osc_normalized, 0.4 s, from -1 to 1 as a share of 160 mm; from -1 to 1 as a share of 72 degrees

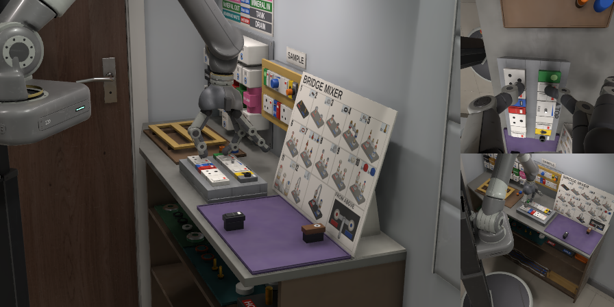R 370 408 68, -6 -5 -100, 76 65 -8, 38, tips 0 -37 176, 30 124 158, 0 24 172, -30 124 158. Base. Camera 1068 -1284 633, -35 89 -30, 93 36 0

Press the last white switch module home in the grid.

[0.002, 0.003, 0.135, 0.000, 0.000, 0.000, 0.53, 0.000, 0.036, 0.000, 0.000, 0.004, -0.007, 0.000, -0.107, -0.022, 0.000, 0.006, -0.004, 0.000, 0.000, 0.000]
